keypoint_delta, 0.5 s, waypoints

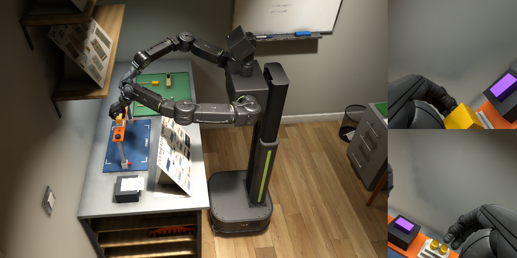R -381 1053 1400, 0 96 -28, -100 0 -1, 24, tips 13 21 105, 20 57 105, 5 58 105, -8 33 55, -18 33 50. L -411 1101 1245, -1 100 -3, 100 1 4, 25, tips 12 -19 104, 19 -56 105, 5 -56 106, -9 -36 47, -18 -35 42. Base. Camera 1386, -1 69 72, 100 2 0

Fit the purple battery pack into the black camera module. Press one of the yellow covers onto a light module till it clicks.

R500500500505500500496500500t500500500m500500500r500500499l500500500 L500489500486501499514501500t501488498i499506499m500504498r500500500l500500501 B500501501
